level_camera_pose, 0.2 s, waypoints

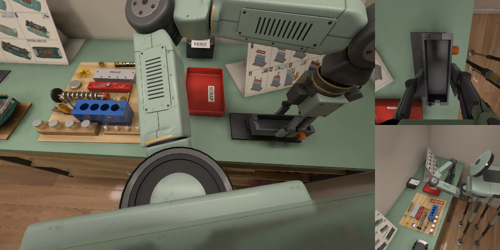R 272 363 208, 0 100 0, -5 0 -100, 53. Base. Head -8 61. Camera 448, 0 88 48, 100 0 0
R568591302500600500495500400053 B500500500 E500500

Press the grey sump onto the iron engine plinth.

R565592308500600500495500400044
